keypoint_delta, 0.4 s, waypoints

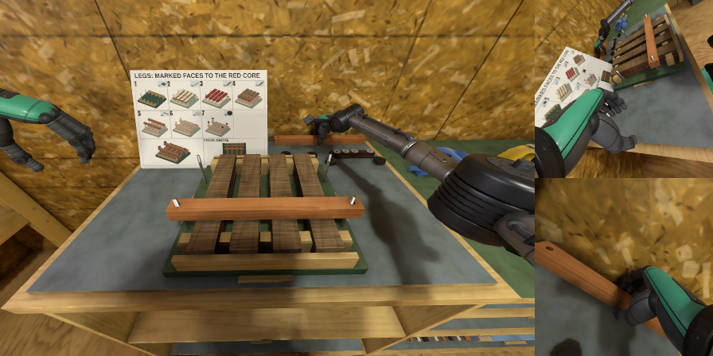R 204 321 656, -1 93 36, -1 -36 93, 39, tips 16 24 124, 21 78 125, 4 79 126, -13 73 122, -27 73 110. L -390 183 283, 0 100 0, -90 0 -44, 55, tips 15 -12 124, 21 -82 126, 4 -81 125, -13 -82 122, -28 -84 109. Base. Head 0 26. Camera 741, 0 63 78, 100 0 0

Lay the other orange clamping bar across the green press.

R501501500499498504499501496t500505500i500499500r500500500l500493500 L500500500504500502496500498t500500500i500500500m500499500r500500500l500500500 B500500500
